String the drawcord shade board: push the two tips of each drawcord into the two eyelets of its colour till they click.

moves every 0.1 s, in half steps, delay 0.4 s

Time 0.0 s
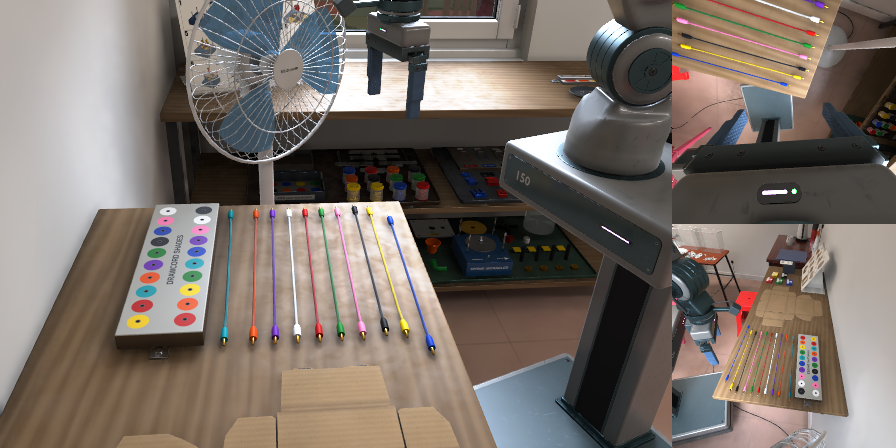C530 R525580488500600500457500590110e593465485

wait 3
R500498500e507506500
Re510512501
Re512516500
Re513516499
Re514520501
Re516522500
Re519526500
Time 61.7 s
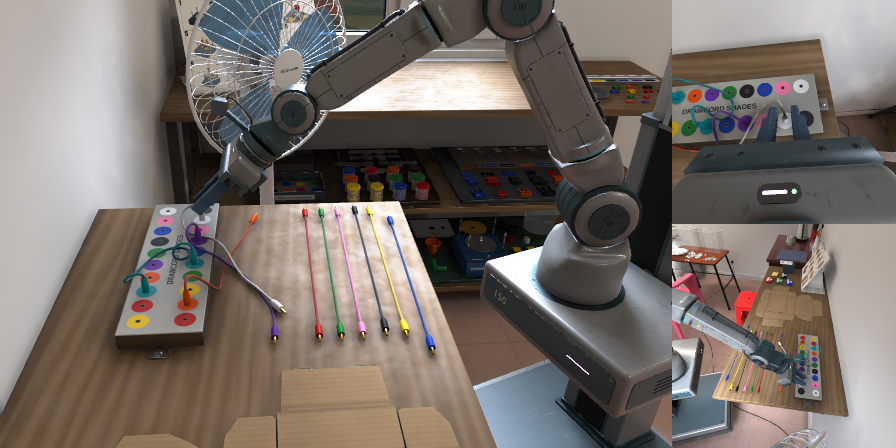C530 R446622479430571493491500600019e565538485

R538470482491512489500
R550470460481522476500
R564476433466536460500
R575484412456548447500
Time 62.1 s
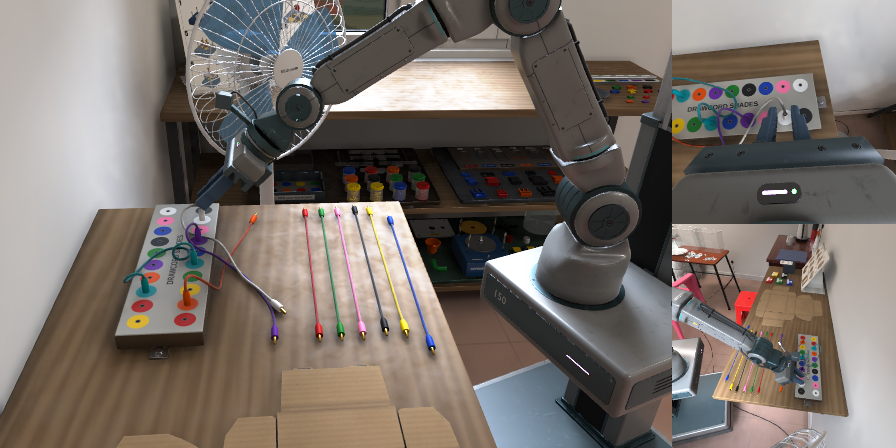C530 R449619479430571494491500600019e567537485

R581494394450556437500
R583500386446562430500
R582504382442564428500
R585504378441564426500e478516495
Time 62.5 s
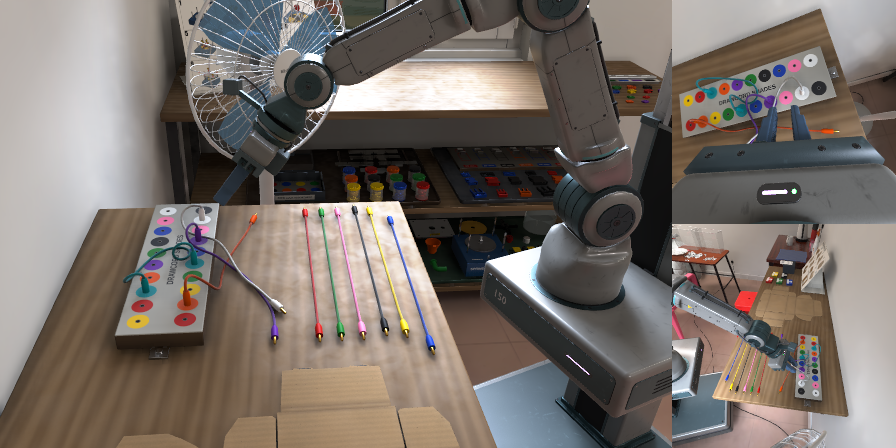C530 R460614469445583492512518598019e574534479

R585508378442564428500e483514499
R582514384443562429535
R576520395447556436500
R566528408455548445500
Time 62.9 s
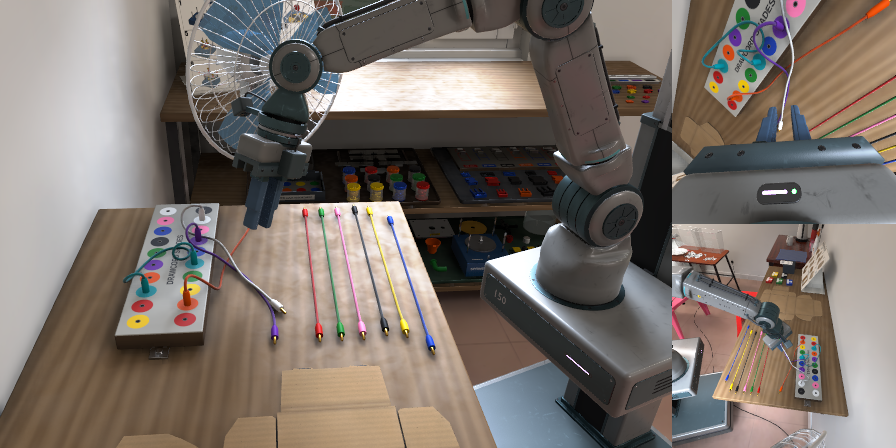C530 R477613445481594473564533570019e573535473

R546530434466536460500
R529532459479524473500
R513530483490512487500
R505528492
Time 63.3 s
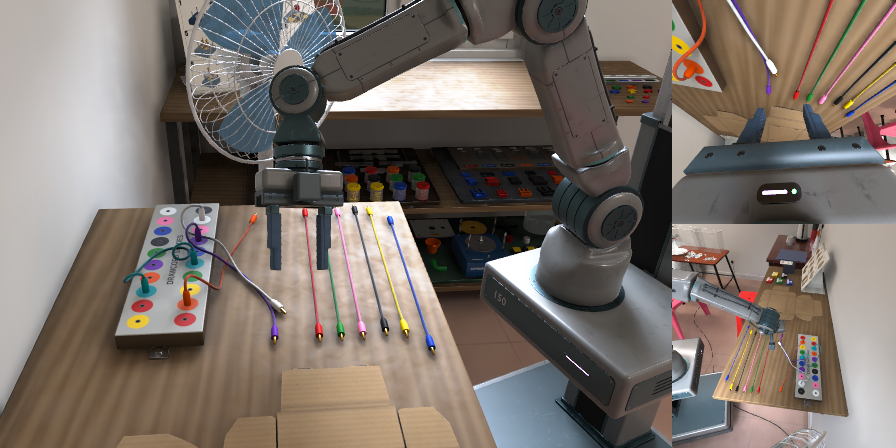C530 R493616422505581441596513525054e571536473

R500522500
R498514501
hold
R500502500
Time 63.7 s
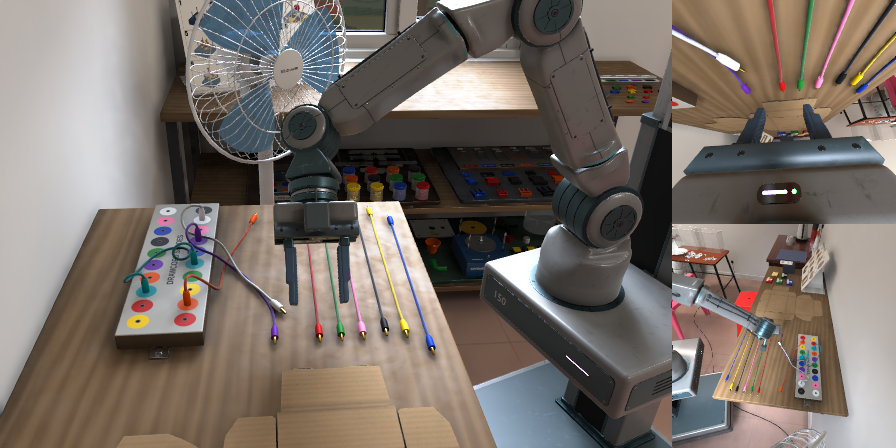C530 R499623414507571430600499510054e569537472

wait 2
R501506502500500500465
R501512502
R500518500
R500524500
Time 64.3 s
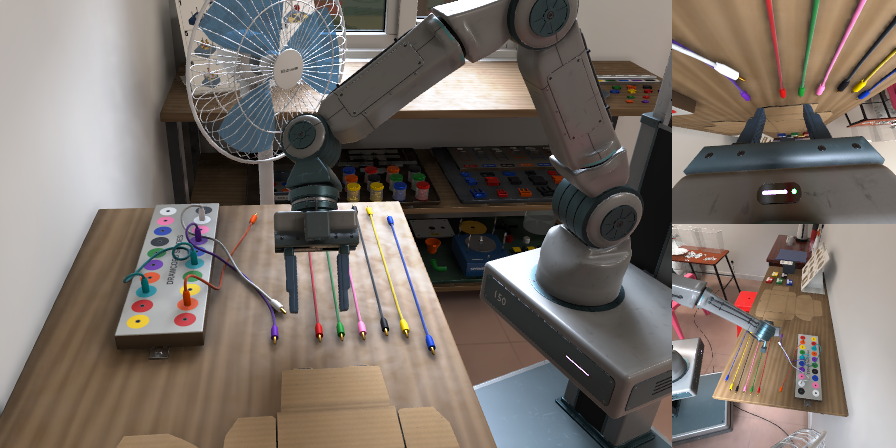C530 R498625414507571430600499510054e568538472

R501526502
R501526502
R500520500
R499516498
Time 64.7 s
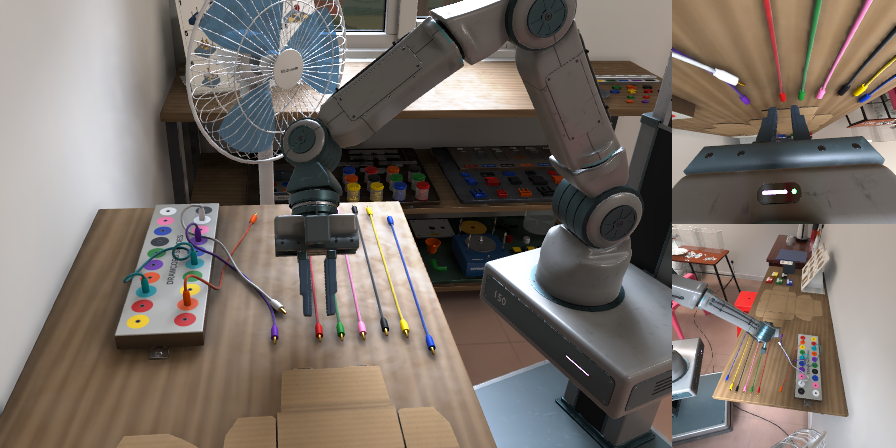C530 R499627414507571430600499510019e567539472

hold
hold
R500508500500500500481
hold
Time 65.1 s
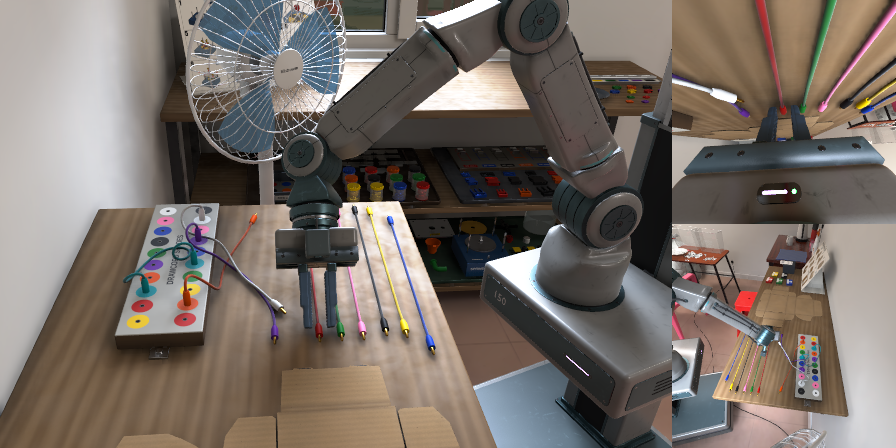C530 R499632415507571430600499510019e565540472

hold
hold
hold
hold
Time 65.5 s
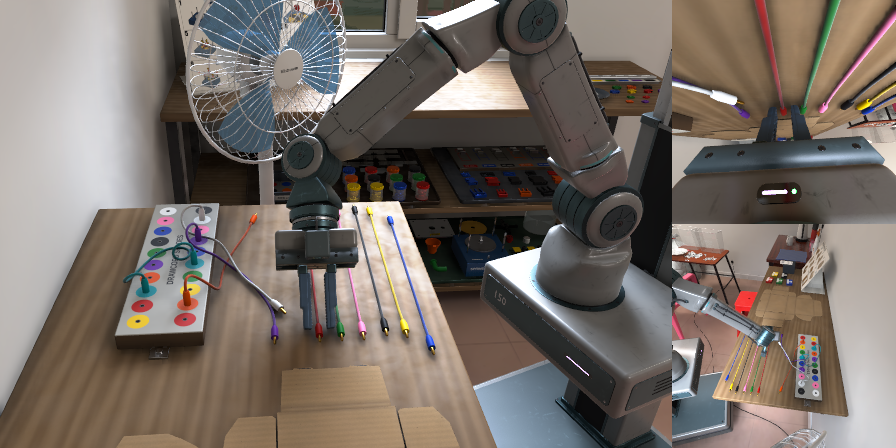C530 R499632415507571429600499510017e564540472

hold
R499502498
R497496499
R495484499505496504500
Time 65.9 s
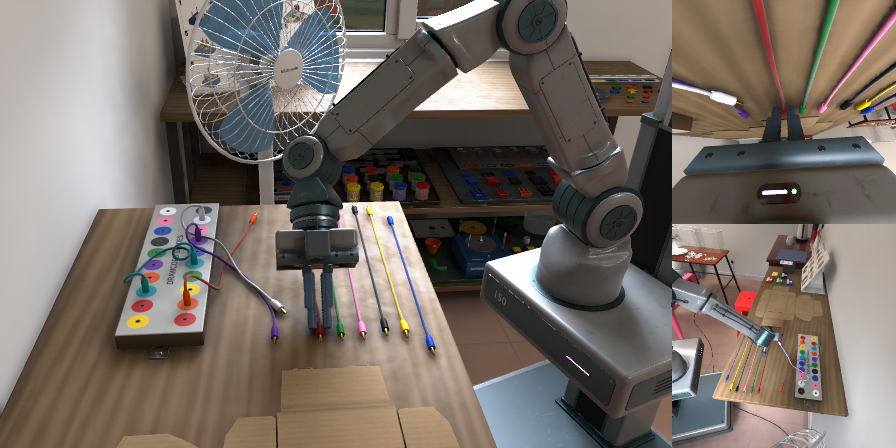C530 R499632415507570429600499510009e564540472

R490470499508490509500
R476460498515482521500
R461458498525470534500
R447456497537458545500
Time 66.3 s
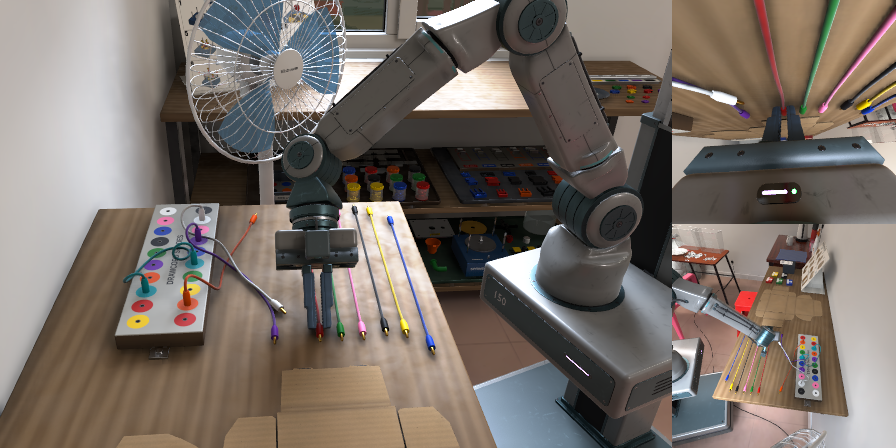C530 R499632415507571430600499510009e565540472

R437456496545450555500
R428458497548446560500
R428460497550444563500
R425466496552442566500
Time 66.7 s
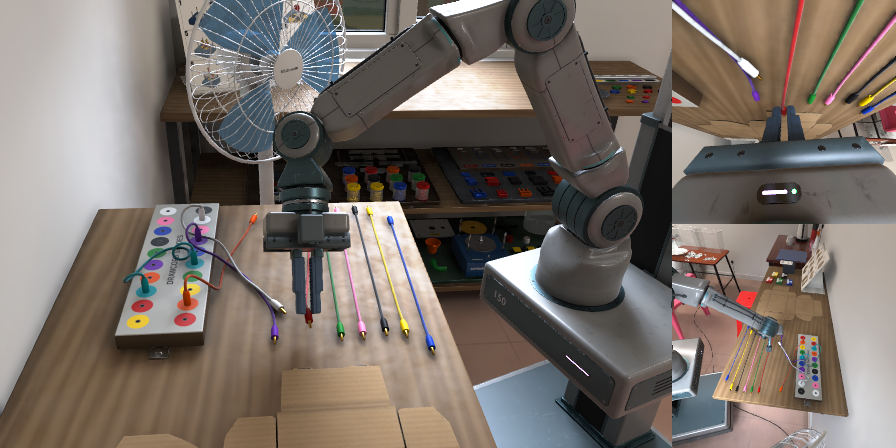C530 R494625415505579439597512523009e567539470

R425470496552440566500
R426482498551442565500
R431492498550444563500
R437504496547448558500
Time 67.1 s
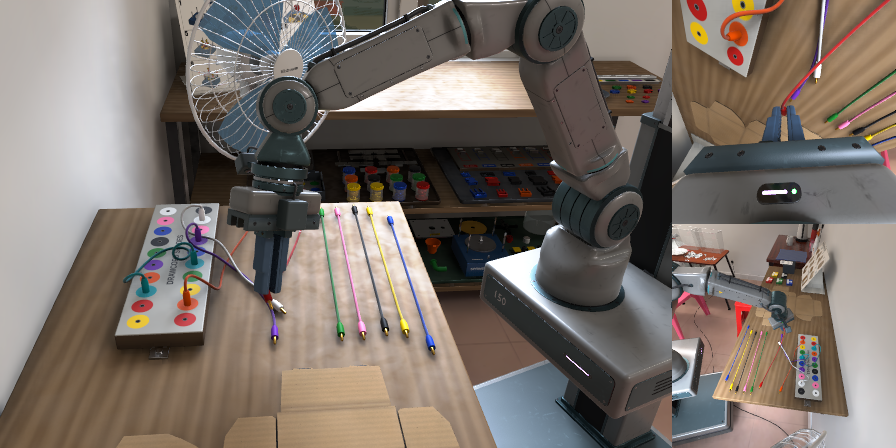C530 R480617414488594468570531564009e568540462

R444512497541454552500
R458522500531466540500
R472528501521476527500
R487530501511488514500
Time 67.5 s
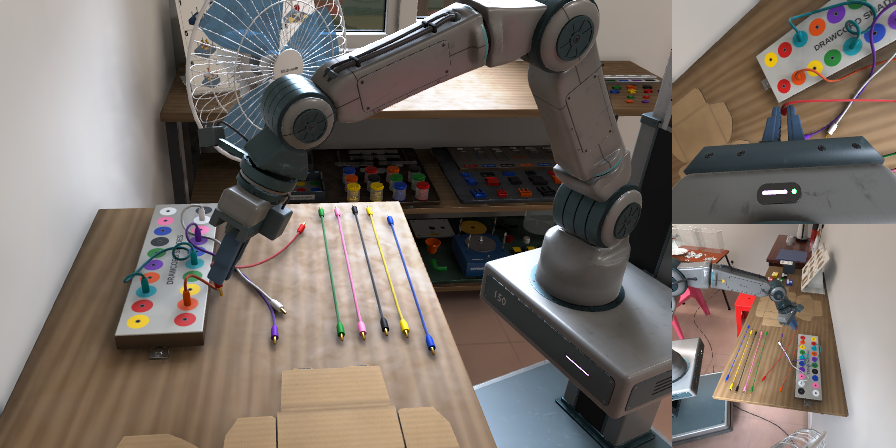C530 R465612414453588490522523595009e570541456

R496530500
R501522502
R500516500
R501510502
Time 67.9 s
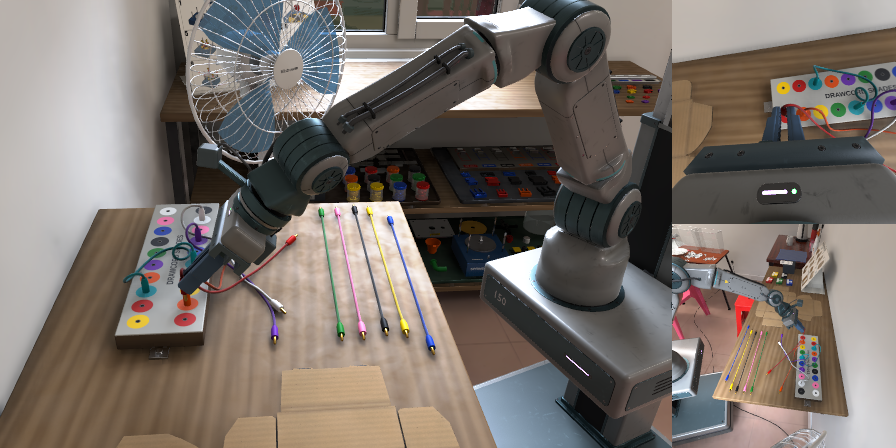C530 R455615413432573494493502600009e571543450

hold
hold
R500500500
R500500500500498500500
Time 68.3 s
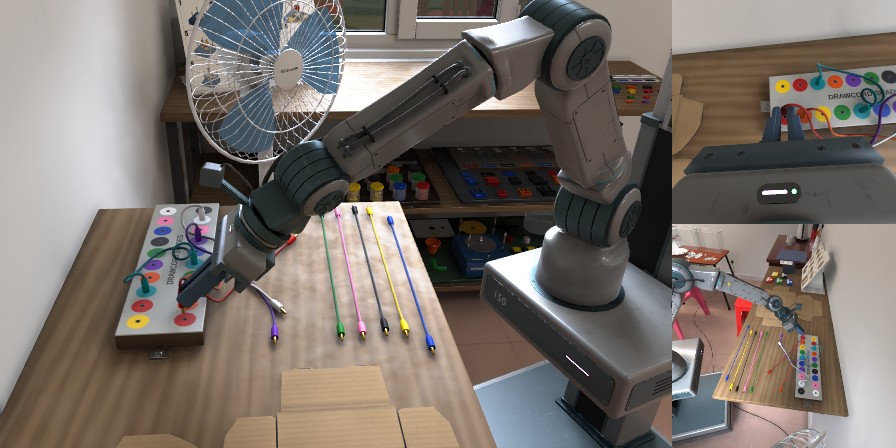C530 R455620413430571494491500600009e571544448

hold
hold
hold
R500502500
R500504500
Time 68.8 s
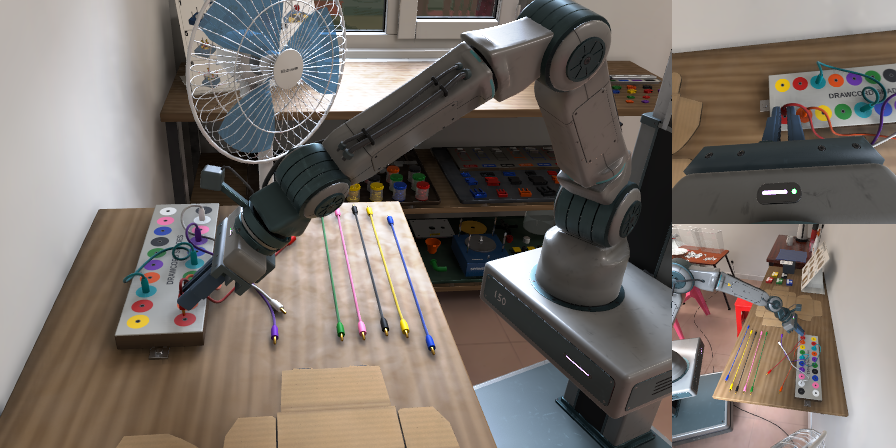C530 R455621413430572494491500600009e571544448

R500508500
R500508500
R500510500
R500510500
R500512500502500499500
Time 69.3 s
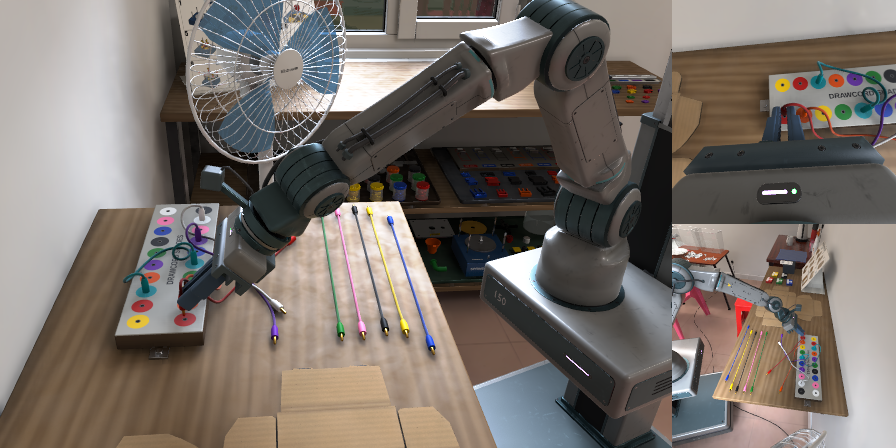C530 R455621413430572493490500600009e571544448

R501514502
hold
hold
hold
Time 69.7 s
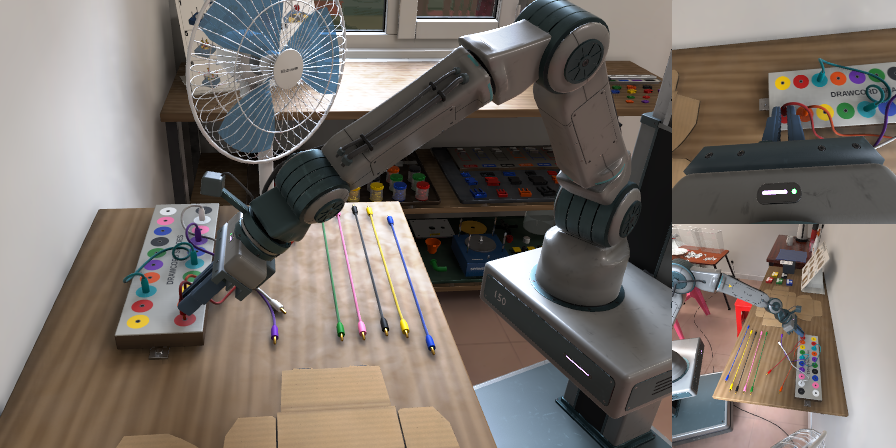C530 R455623413430572493490500600009e570545447

R501512502
R501518502500502496500
R501524502501502495500
R501530502
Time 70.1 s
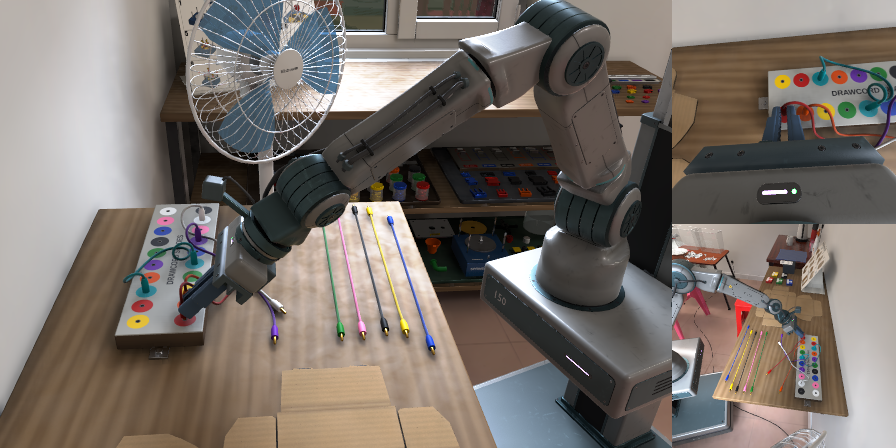C530 R455624413430571494490499599009e570545446

R501526502501500495500
R500524500
hold
R498522501
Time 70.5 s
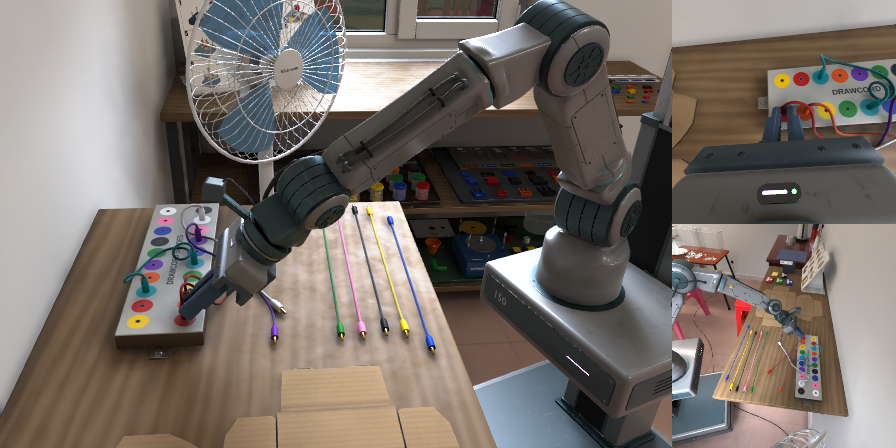C530 R455625413430571494490500600009e570545446

R498514501502500496500
R498504501502500499500
R498500501
R498496501
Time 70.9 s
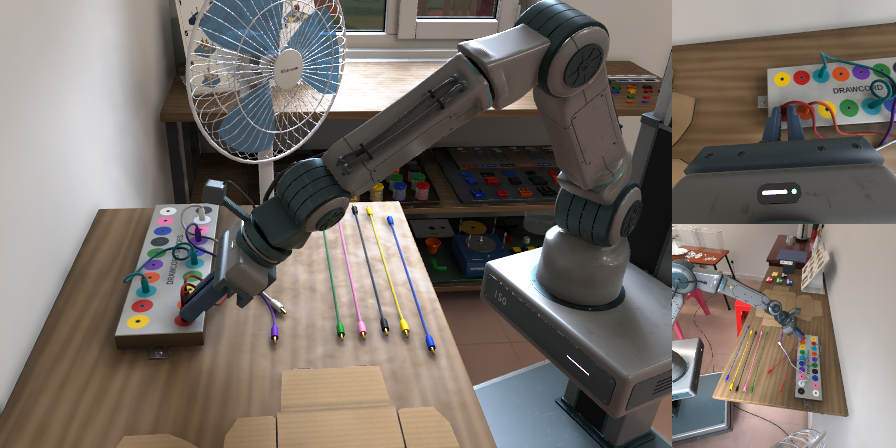C530 R455626413430571493490500600009e570546446

R498494501501500502500
hold
hold
R498494501498500501511
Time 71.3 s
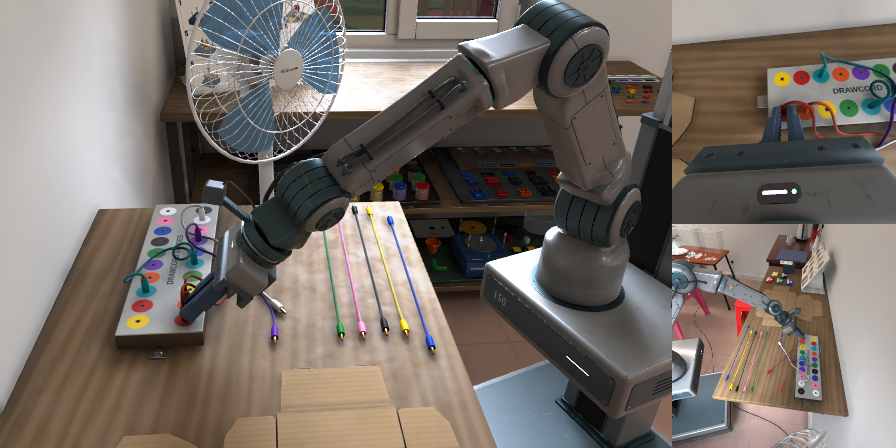C530 R455626413430572494490499600009e570546446

hold
hold
hold
hold
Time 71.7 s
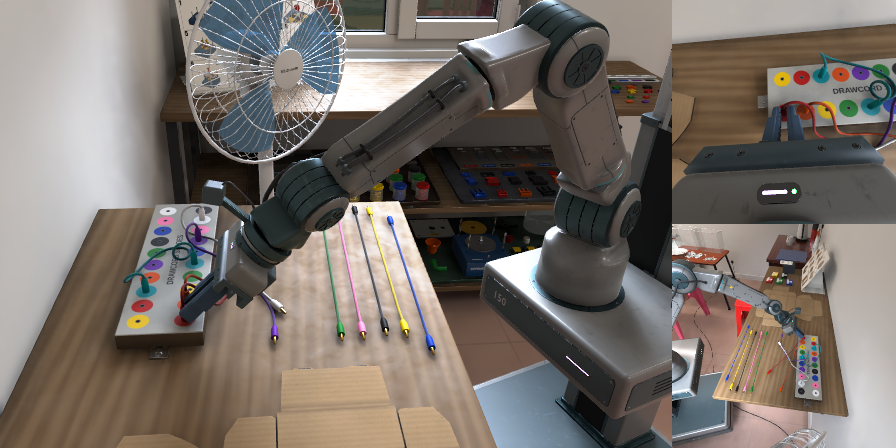C530 R455626413431572494490499599009e570545446

hold
hold
hold
hold
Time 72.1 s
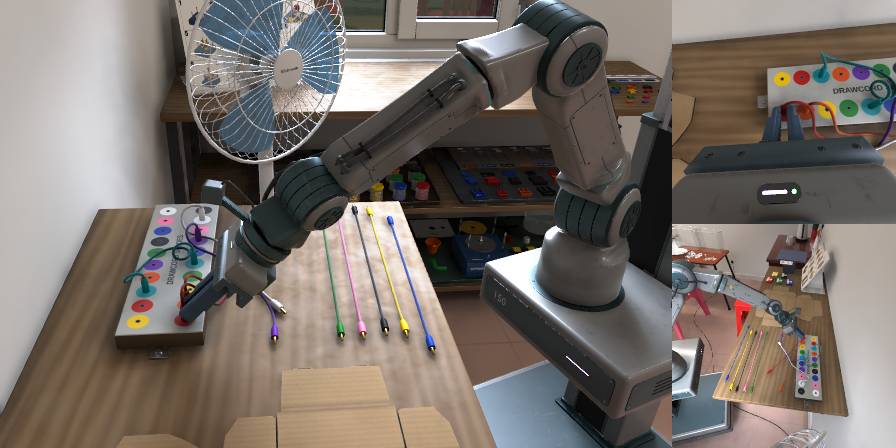C530 R455626413431572493490499600009e570545446

R505496501
R510490501
R517480501
R524474502498504497500
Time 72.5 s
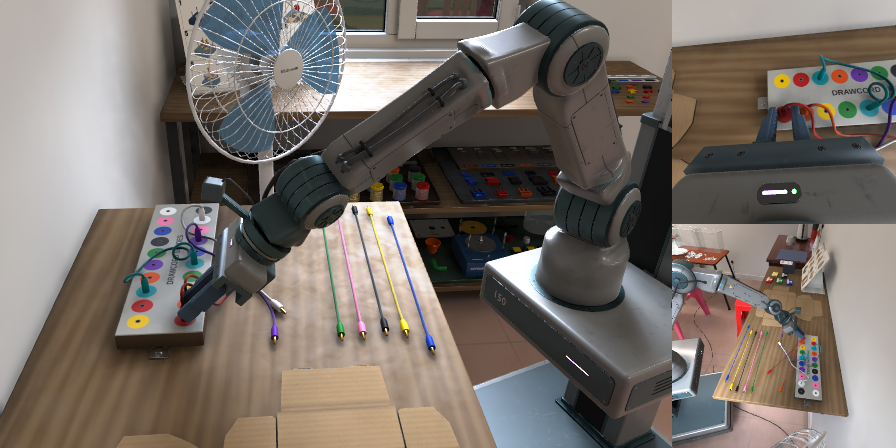C530 R455625413430571493490500600020e570545446

R539470502490512487500
R550470505481522476500
R561478505469536460500
R572484503459548448500
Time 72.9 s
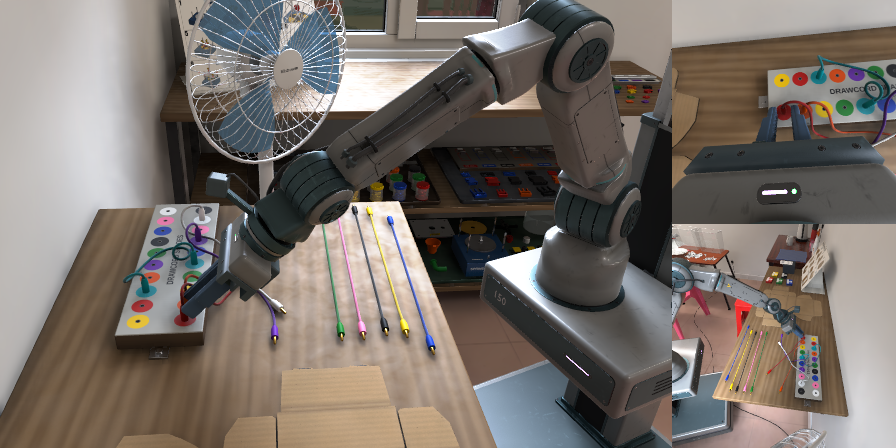C530 R457623414430571493490500600020e572544447

R577492503450556437500
R579498503444562431500
R579504503442564428500
R581504502442566428500
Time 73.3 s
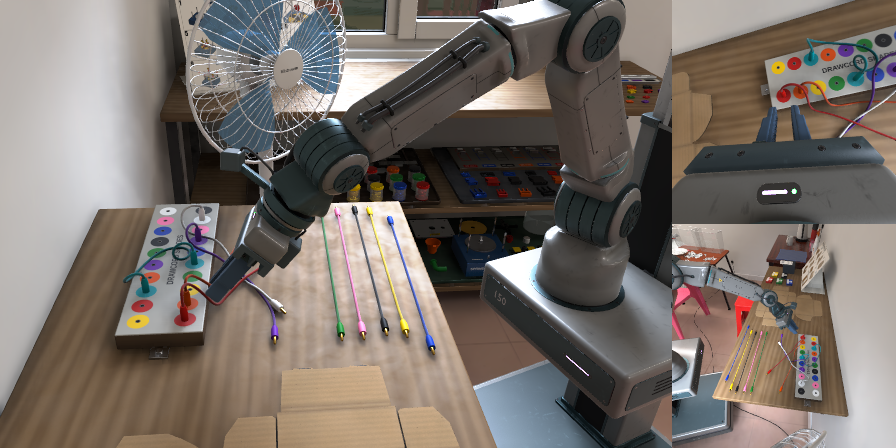C530 R466617414441581493507513599020e576539453

R582506504442564428500
R579510503443562429535
R572516503447558436500
R562520502455550445500
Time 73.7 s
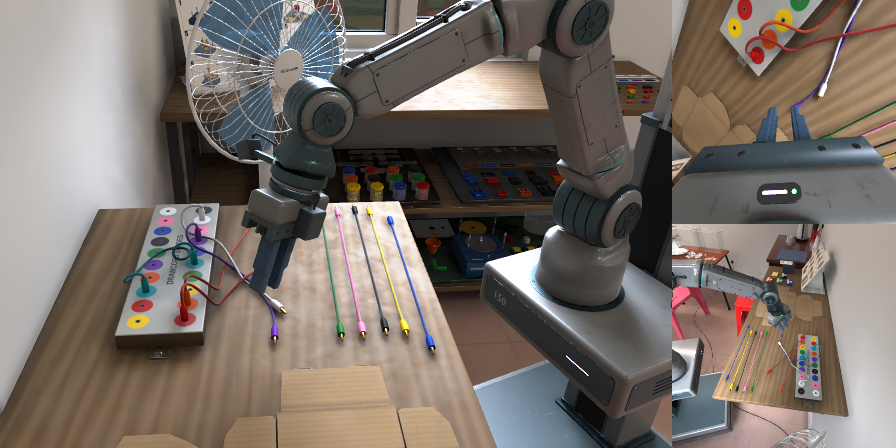C530 R483616415477594477557533576020e575537461

R546524502468536459500
R529524501479522473500
R514524501490512487500
R505522501
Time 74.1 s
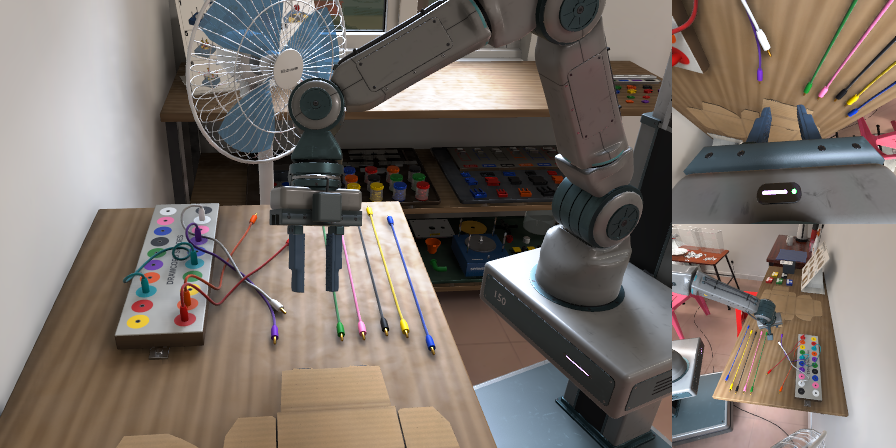C530 R499618415503583444594517530052e575535469

R500516500
R498510501
R500504500
hold
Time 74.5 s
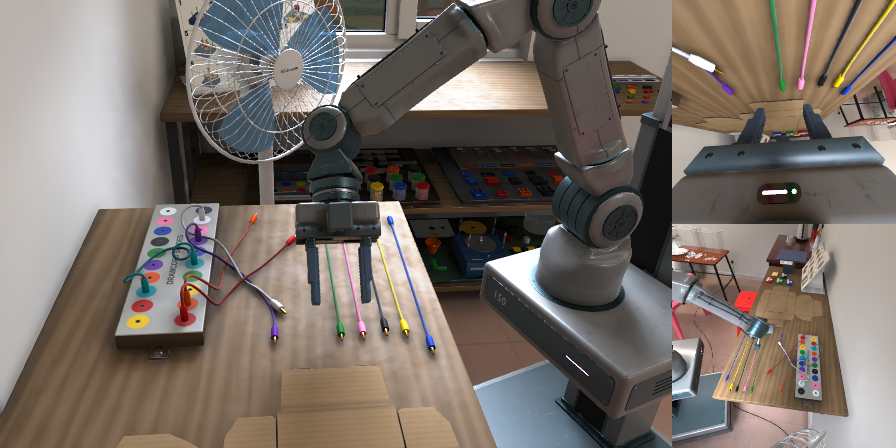C530 R506623415507571430600500510055e575535472

hold
R500506500500498500465
R499512503
R499518503
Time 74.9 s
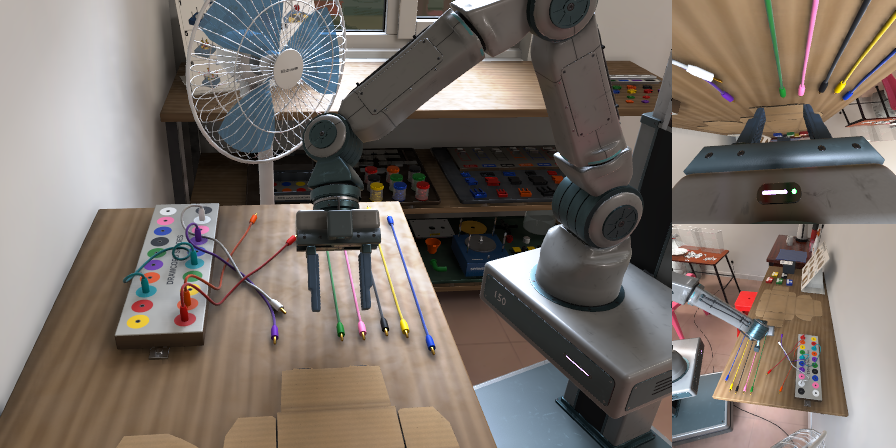C530 R506625415507571430600500509055e574535472

R501522502502498499500
R500526500
R500526500500498500500
R500520500
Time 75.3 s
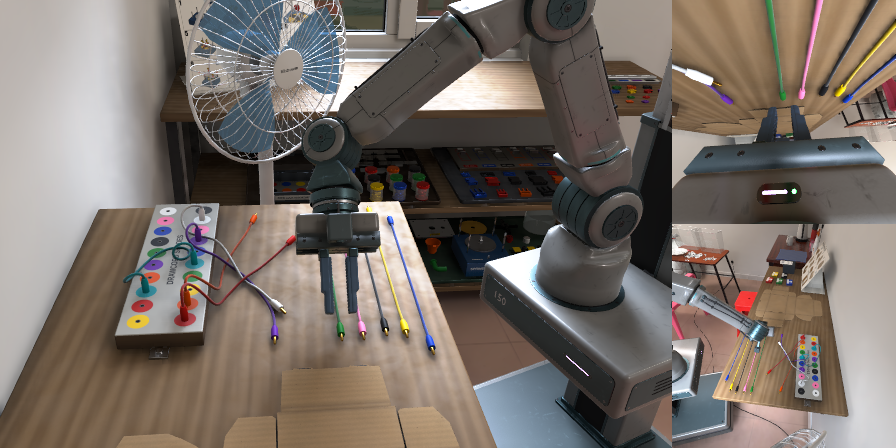C530 R506627415507571430599500510020e573535472

R500514500
R498508501
hold
hold
